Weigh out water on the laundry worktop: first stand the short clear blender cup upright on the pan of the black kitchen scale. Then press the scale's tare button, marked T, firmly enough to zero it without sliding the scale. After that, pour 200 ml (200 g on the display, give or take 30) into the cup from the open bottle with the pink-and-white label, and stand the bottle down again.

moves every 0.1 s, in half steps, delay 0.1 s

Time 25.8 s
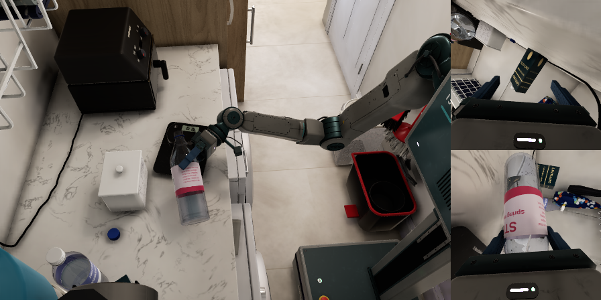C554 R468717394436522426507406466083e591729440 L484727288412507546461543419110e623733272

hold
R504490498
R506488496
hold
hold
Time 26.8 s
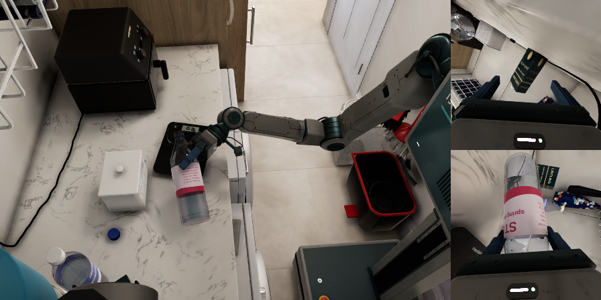C554 R469717394436522426507406466083e591729440 L484727288412507546461543419110e623733272

hold
hold
R504488498488500499500
R504486496480500497500
R506482496476500496500
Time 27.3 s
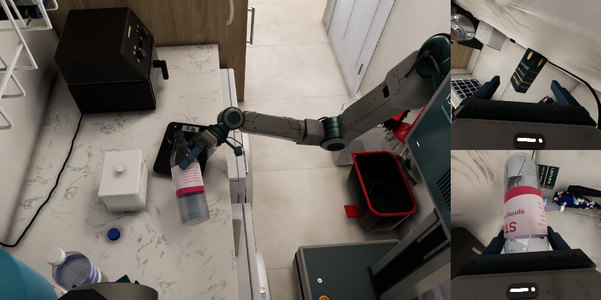C554 R469717394436521426507406467083e591729440 L484727288412507546461543419110e623733272

R506478496476500496500
R506474498476500496500
R504472498476502496500
R504474500480500497500
R504478498482500497500
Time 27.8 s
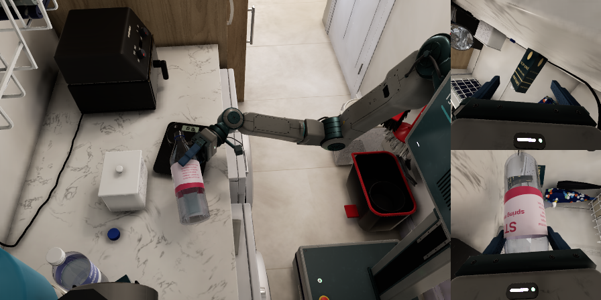C554 R469713393436511424504402482083e592729440 L484727288412507546461543419110e623733272

R504482500486500497500
R504484500488500499500
R506486500492500499500
R506486500492500499500
hold
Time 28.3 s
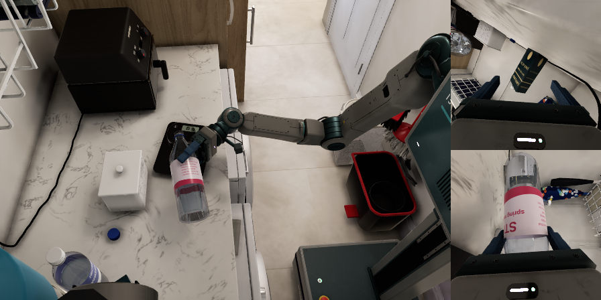C554 R469711393437507423502401490083e592729441 L484727288412507546461543419110e623733272

R504488498492500499500
hold
hold
R504490500
R504490500494500500500
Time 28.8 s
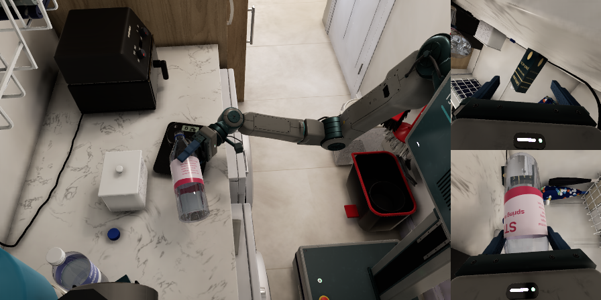C554 R469710393437505423501400492083e592729440 L484727288412507546461543419110e623733272

hold
hold
hold
hold
hold
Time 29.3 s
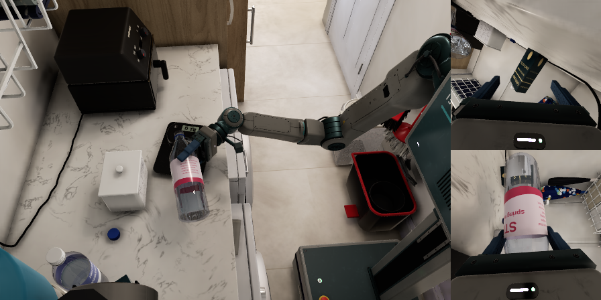C554 R469710393437505423501400493083e592729440 L484727288412507546461543419110e623733272

hold
hold
hold
hold
hold
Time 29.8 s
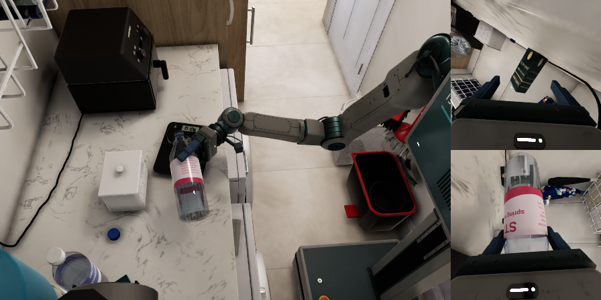C554 R469710393437505423501400493083e592729440 L484727288412507546461543419110e623733272

hold
hold
hold
hold
hold
